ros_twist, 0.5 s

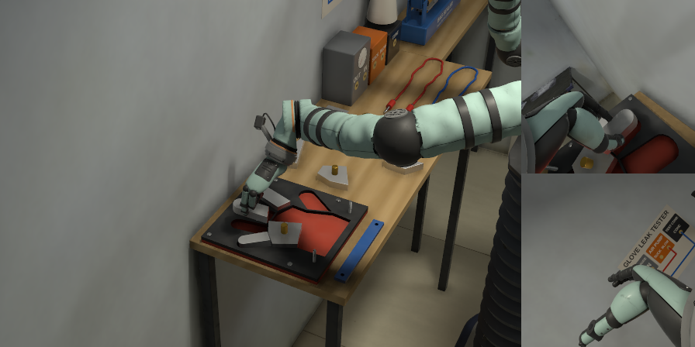R 481 -72 481, 59 79 17, 81 -59 -5, 81, tips 13 -10 103, 18 89 104, 3 89 105. L 599 396 68, 23 -2 -97, -2 -100 1, 15, tips 13 -19 104, 13 -57 106, 5 -37 53. Base. Camera -44 1471 1096, 40 -69 -60, -87 -49 -2

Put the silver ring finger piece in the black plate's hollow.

right_twist: {linear: {x: 0.000, y: 0.000, z: 0.000}, angular: {x: 0.00, y: 0.00, z: 0.00}}
right_gripper: {position: 0.081}
right_thumb: {thumb_x: 0.000, thumb_y: 0.000, thumb_z: 0.000}
right_index: {index_x: 0.000, index_y: 0.000, index_z: 0.000}
right_middle: {middle_x: 0.000, middle_y: 0.000, middle_z: 0.000}
left_twist: {linear: {x: 0.002, y: 0.008, z: -0.043}, angular: {x: 0.01, y: -0.01, z: 0.06}}
left_gripper: {position: 0.000}
left_thumb: {thumb_x: 0.000, thumb_y: 0.000, thumb_z: 0.000}
left_index: {index_x: 0.000, index_y: 0.000, index_z: 0.000}
left_middle: {middle_x: 0.000, middle_y: 0.000, middle_z: 0.000}
cmd_vel: {linear: {x: 0.000, y: 0.000}, angular: {z: 0.000}}
